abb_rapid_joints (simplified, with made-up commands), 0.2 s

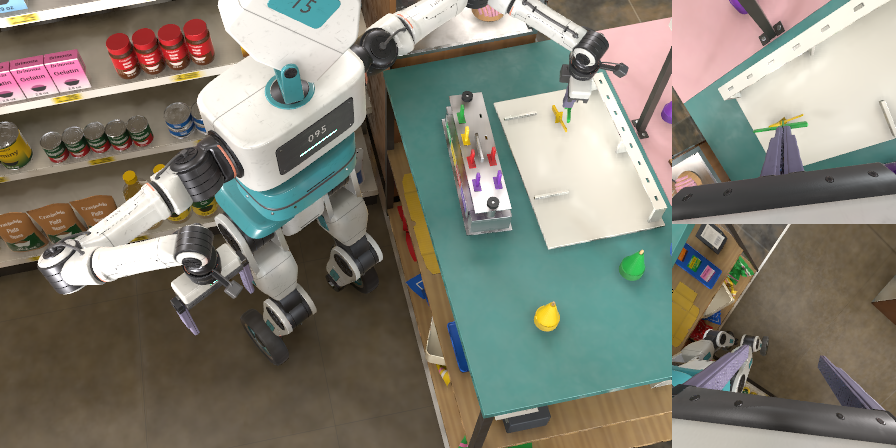R joints 116 91 -85 135 -68 112 -132, 260 -360 287, 0 0 -100, 0 -100 0, 128. L joints 55 92 -64 80 83 -87 -149, 311 672 122, -14 15 -98, 65 -73 -21, 2. Torso joints 375. Base. Camera 964 -540 1728, -42 29 -86, 64 76 -6
T_ROB_R: MoveAbsJ [115.7,91.2,-84.8,134.6,-67.6,111.9,-132.2], v10, fine, tool0;
T_ROB_R: g_MoveTo 128.0;
T_ROB_L: MoveAbsJ [54.8,91.9,-64.4,79.8,82.5,-86.8,-149.2], v10, fine, tool0;
T_ROB_L: g_MoveTo 1.8;
Set_torso [375.1];
Set_base [0.0,0.0,0.0];

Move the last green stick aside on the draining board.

T_ROB_R: MoveAbsJ [115.8,91.3,-84.8,134.7,-67.6,111.9,-132.3], v10, fine, tool0;
T_ROB_L: MoveAbsJ [55.1,88.4,-63.0,85.7,78.5,-86.8,-154.5], v300, fine, tool0;
T_ROB_L: g_MoveTo 0.0;
